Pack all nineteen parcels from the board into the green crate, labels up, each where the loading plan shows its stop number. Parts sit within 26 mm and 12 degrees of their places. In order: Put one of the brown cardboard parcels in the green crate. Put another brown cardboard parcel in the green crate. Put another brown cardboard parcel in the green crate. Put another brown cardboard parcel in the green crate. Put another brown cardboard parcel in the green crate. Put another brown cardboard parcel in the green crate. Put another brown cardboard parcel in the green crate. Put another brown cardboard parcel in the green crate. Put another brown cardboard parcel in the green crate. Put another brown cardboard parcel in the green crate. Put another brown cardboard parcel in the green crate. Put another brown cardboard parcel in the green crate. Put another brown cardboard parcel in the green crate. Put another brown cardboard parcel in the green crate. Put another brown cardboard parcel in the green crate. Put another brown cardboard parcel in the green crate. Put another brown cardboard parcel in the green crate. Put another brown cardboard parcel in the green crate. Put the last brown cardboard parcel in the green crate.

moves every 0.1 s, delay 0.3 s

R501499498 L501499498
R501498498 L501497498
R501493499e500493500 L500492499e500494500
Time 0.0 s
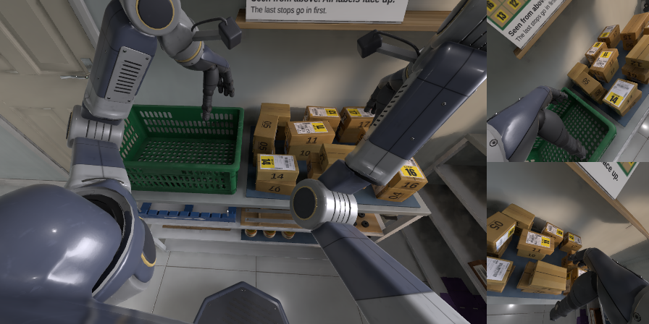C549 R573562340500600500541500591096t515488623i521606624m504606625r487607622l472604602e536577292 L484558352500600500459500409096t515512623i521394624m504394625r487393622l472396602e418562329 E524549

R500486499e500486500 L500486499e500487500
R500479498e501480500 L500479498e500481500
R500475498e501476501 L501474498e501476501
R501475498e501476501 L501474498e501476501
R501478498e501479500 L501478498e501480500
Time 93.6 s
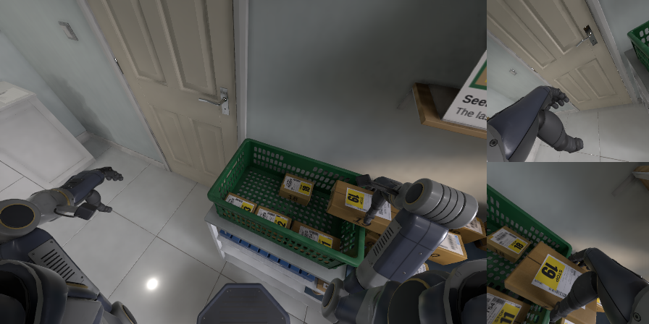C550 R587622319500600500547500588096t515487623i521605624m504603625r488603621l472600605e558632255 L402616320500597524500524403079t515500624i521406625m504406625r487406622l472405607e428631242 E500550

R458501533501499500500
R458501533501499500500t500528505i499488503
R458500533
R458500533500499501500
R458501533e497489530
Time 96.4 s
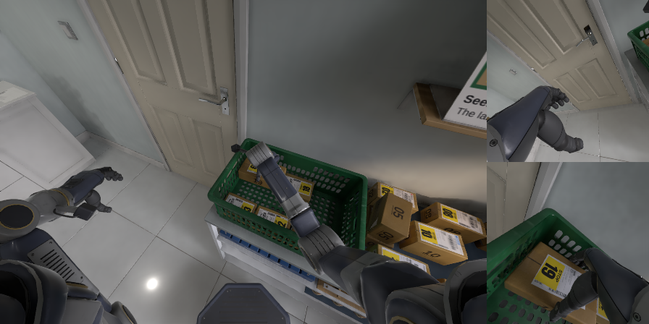C550 R520654373500600499542500591096t515486622i521605624m504603626r487603622l472600605e549622283 L402616320500597524500524403079t515500624i521406625m504406625r487406622l472405607e428631242 E500550

R497519500
R499522500501500501500
R501523499
R501521499
R500516499
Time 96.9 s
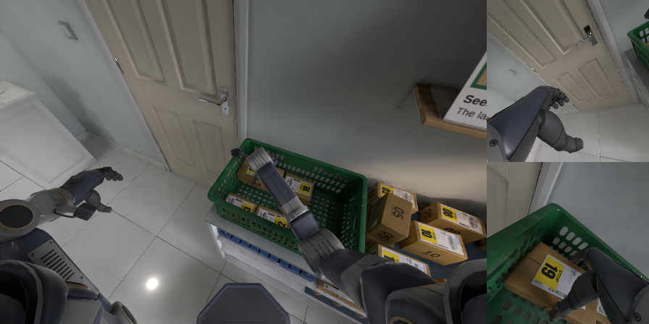C550 R519663374497600502542499591096t515486622i521605624m504603626r487603622l472600605e549624281 L402616320500597524500524403079t515500624i521406625m504406625r487406622l472405607e428631242 E500550

R500510499
R501504499
hold
hold
R501500499t500514504i500495502m500497501r500498500
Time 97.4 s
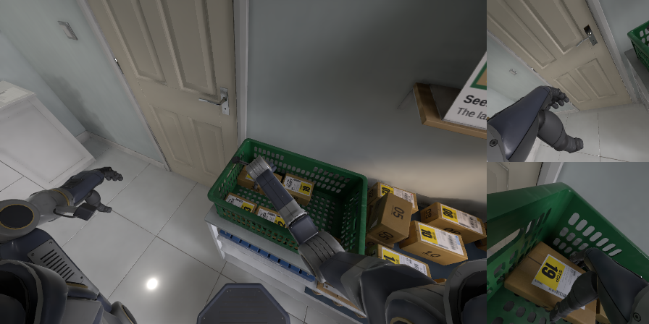C550 R518671374497600502542499591096t515486622i521605624m504603626r487603622l472600605e549624279 L402616320500597524500524403079t515500624i521406625m504406625r487406622l472405607e428631242 E500550

Rt499500500i500501500m500500501r499500500
Rt500499499i500502499m500502500r500502500l500502499
Rt500497499i500503499m500503500r500503500l500503498
Rt500496498i500504498m500504498r500504499l500504497
Rt500496498i500506497m500506497r500506497l500505497
Rt500498498
Rt500502500i500506497r501504498l500504498
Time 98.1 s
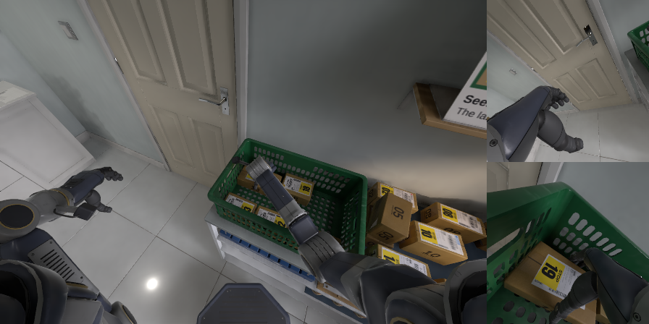C550 R519671374497600502542499591096t515483621i521607624m504605626r487605622l472602603e549624279 L402616320500597524500524403079t515500624i521406625m504406625r487406622l472405607e428631242 E500550

Rt500503501
hold
Rl500501499
Ri501504498
R501499498502500499500l500502499
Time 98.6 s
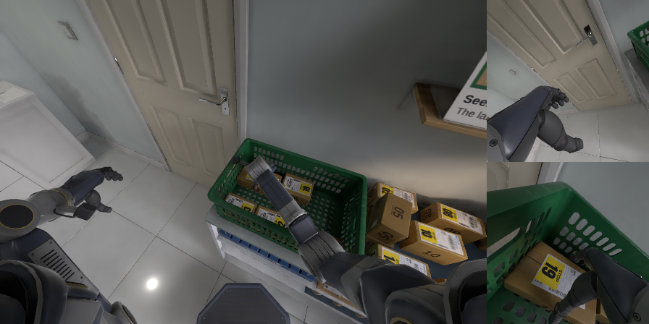C550 R519671374497600502542499591096t515483621i520609623m504611623r488611619l472608600e549624279 L402616320500597524500524403079t515500624i521406625m504406625r487406622l472405607e428631242 E500550

R500499497507501496500
R499499496511501493500i500504498
R498498495512500492500l499500500
R498498495512500493500l500499500
R498499496512500493500
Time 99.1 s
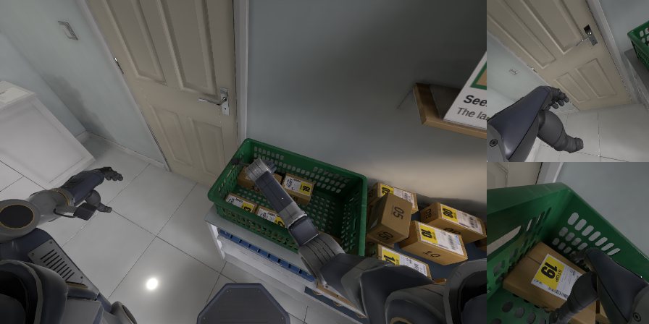C550 R519671373501600509543491590096t515482620i521609623m504611623r488612619l472609599e549626276 L402616320500597524500524403079t515500624i521406625m504406625r487406622l472405607e428631242 E500550

R498499497509500495500t500508504i500493503m500492503r500493503l501491505
R499499497t500512504m500488502r500489503l500490506
Rt500512504m500489502r500489502
Rt500503501i500497500
R502499502t500499500i500501500m500502501r500497500l500499501
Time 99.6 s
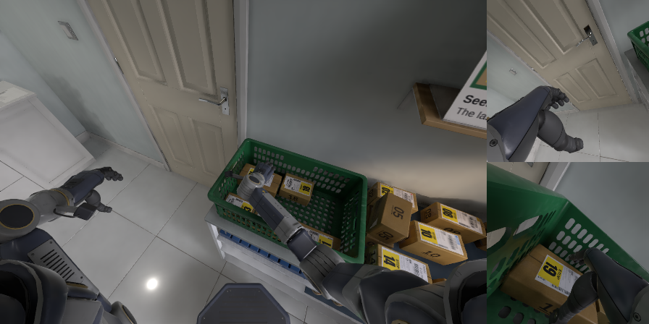C550 R518670372513595528541469586096t515486622i521604625m504607625r488608620l472604602e549628272 L402616320500597524500524403079t515500624i521406625m504406625r487406622l472405607e428631242 E500550

R505500507t500502500i500501500m500502500
R507500511t500508502i501500500m501500500
R508500513i500499501
R506500510501500500500t500511503i500494501m500494500r500494500l500496502
R503500504i500495500
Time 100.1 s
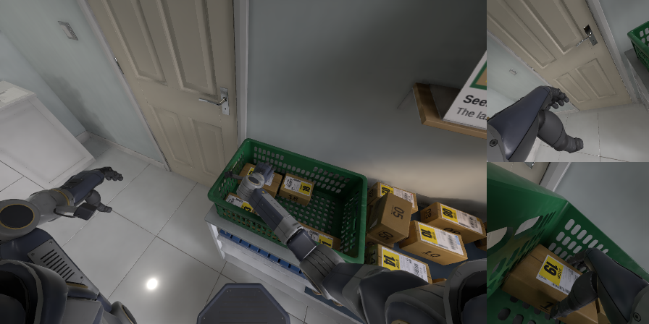C550 R519670374513595528541470586094t515491624i521599626m504601626r488599621l472599605e549627274 L402616320500597524500524403079t515500624i521406625m504406625r487406622l472405607e428631242 E500550

Ri500497500
Rt500507502i500502499
R502500501t500503501i500505498m500501500
R502495499i500506498 L508500501500502500500t500508500i500493500m500493500r500492500l500494497
R500485496e503500501 L519501504499505501500i500495501m500492500
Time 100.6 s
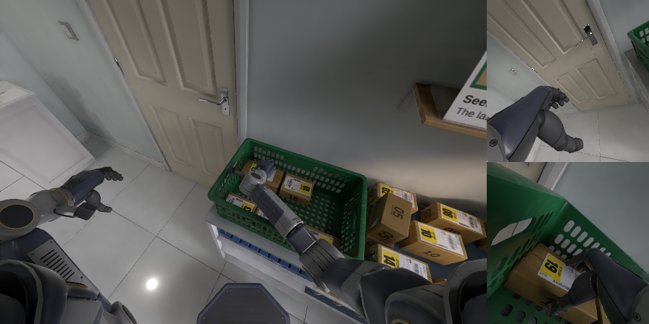C550 R520670378513595528541469586081t515496625i521590628m504595626r488593621l472595607e549626276 L402616320500597524500524403079t515500624i521406625m504406625r487406622l472405607e428631242 E500550

R505476490500500499500i500505498 L533502507498509502500
R515473483500498499500t500504501i500503499 L544503509498513502500t500502500i500498500r500498500
R519479482500497500500t500504501i500503499m500501500r500507500l500505498 L541503508498512501500
R512489489t500504501i500502499 L522501504499506501500
Rt500494498i501509497m500504499 L505500501500502500500
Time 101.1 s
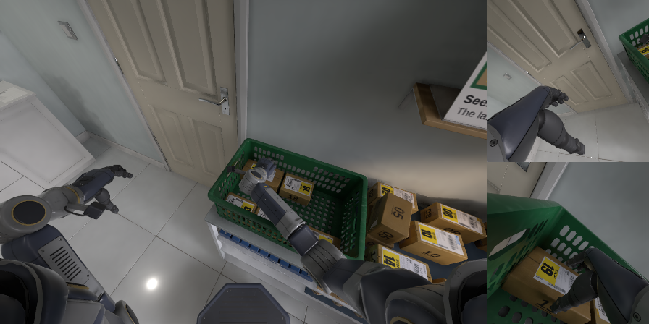C550 R522663375513595528540469586080t515498626i520591628m504596626r488593621l472594607e552628271 L412617323501598522490522403094t515508624i521400626m504398625r487398622l472399604e430631243 E500550

Rt500494499i501513497m500502500
Rt500499500i500510498m501500500 L499499499
Rt500508501i500503499m500497500
R501499499
Rt500505501 L502499499
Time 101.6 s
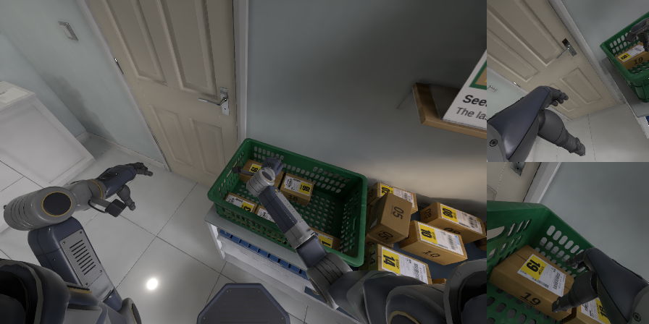C550 R526659371513595528538469587087t515496625i521597627m504599625r488600621l472598606e553629268 L420618325502598521482521404096t515509624i521398625m504398625r487397622l472399604e430631244 E500550

R511492491500498500500t500491498i500502499m500503500 L516501503499505501500
R526483479499495501500 L536503507498511501500
R536478472499494501500 L549503510498514502500
R539476471499493500500 L553503511498515502500
R539476472499493500500 L553504512498516502500
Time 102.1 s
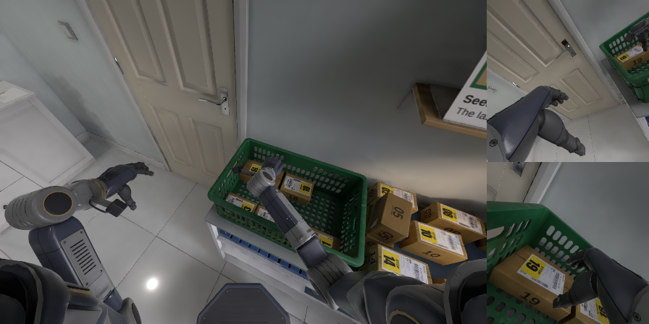C550 R529657369512595528536469588083t515500626i521598626m504597625r488600621l472598606e555631261 L425618326502598519476519405096t515509624i521398625m504398625r487397622l472399604e430631245 E500550

R538477473499494500500 L553505513497516502500e481493521
R538477472499494500500 L552505513497516501500e480490526
R538477472499494500500 L552505513498516501500e483489531
R538477472499493500500 L553504513498515501500
R538477472499493500500 L553504512498515502500
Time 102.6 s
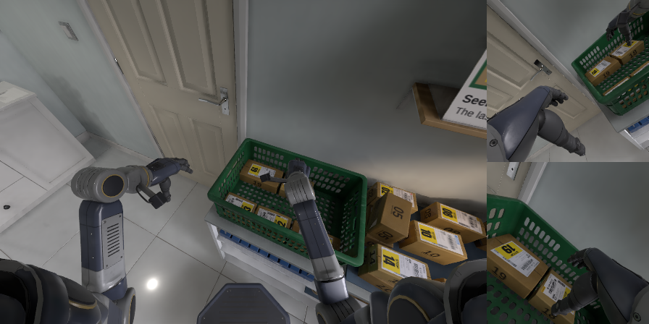C550 R549644354507596528526471592089t515495625i521599626m504599625r488600621l472598605e553633243 L453621333503599513449513415096t515509624i521398625m504398625r487397622l472399604e421628255 E500550

R539477472498494500500 L553504513498516501500
R539477472498494500500 L553504513498516501500
R538477473499493500500 L553504513498515501500
R538477473499493500500 L553504512498515501500
R538477472499494500500 L552504512497516501500
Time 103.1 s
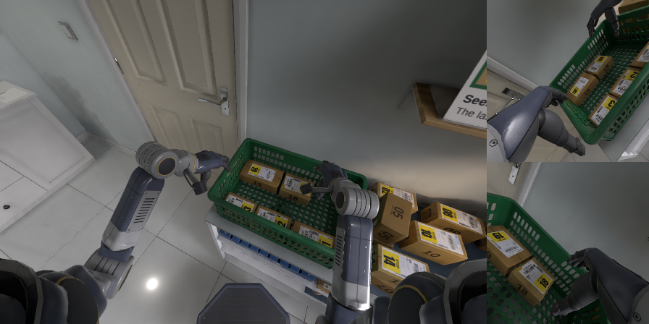C550 R570631339504596527515473595089t515495625i521599626m504599625r488600621l472598605e549633239 L482624340503600507426507433096t515509624i521398625m504398625r487397622l472399604e419620277 E500550

R537477472499494500500 L551504513497516501500e523476538
R531480476499494500500 L545503511498513501500e523478531
R524484482499495500500 L535502508499510500500
R514491488 L520500505500506499500
R505496494 L506499502
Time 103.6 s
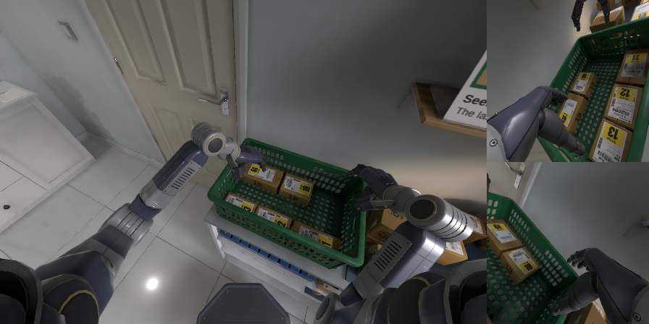C550 R590619324501596526503474596089t515495625i521599626m504599625r488600621l472598605e556633250 L510627346500600501410500457096t515509624i521398625m504398625r487397622l472399604e430608298 E500550

R500498498499500500500
hold
R499500500 L499499499500500500500
hold
B500499499
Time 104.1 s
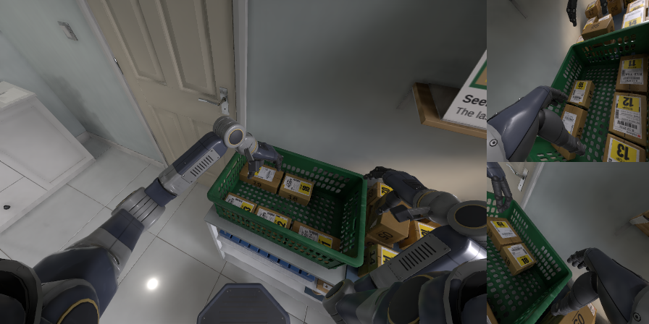C550 R595616320500597525500475597089t515495625i521599626m504599625r488600621l472598605e560632254 L517627348500600500407500464096t515509624i521398625m504398625r487397622l472399604e433606301 E500550

B498492492
L499500499 B495481480
B492470467
B490460456
L506499498 B487451447
